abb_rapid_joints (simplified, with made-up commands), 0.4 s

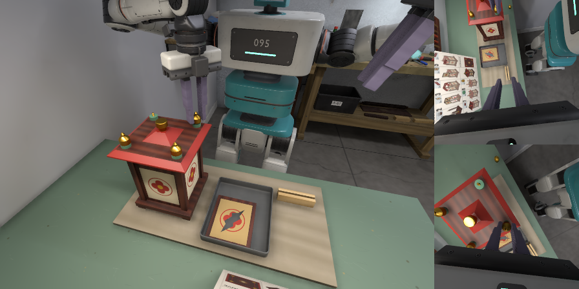R joints 110 30 -89 101 -71 97 -163, 422 -101 274, 0 0 -100, -82 57 0, 25. L joints 138 62 -101 101 -49 102 -36, 373 258 410, 3 -31 -95, -99 -11 0, 28. Torso joints 370. Base. Camera 840 122 552, -73 -28 -62, -37 93 1
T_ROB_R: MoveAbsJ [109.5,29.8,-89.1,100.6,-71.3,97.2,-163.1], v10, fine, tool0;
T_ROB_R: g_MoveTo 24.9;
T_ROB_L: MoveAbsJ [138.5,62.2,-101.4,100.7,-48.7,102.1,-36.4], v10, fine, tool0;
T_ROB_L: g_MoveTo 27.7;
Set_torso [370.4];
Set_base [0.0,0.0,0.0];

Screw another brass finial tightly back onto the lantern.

T_ROB_R: MoveAbsJ [111.2,29.8,-91.6,100.8,-70.3,95.3,-145.1], v30, fine, tool0;
T_ROB_R: g_MoveTo 18.7;
T_ROB_L: MoveAbsJ [138.4,62.2,-101.5,100.6,-48.7,102.1,-36.5], v10, fine, tool0;
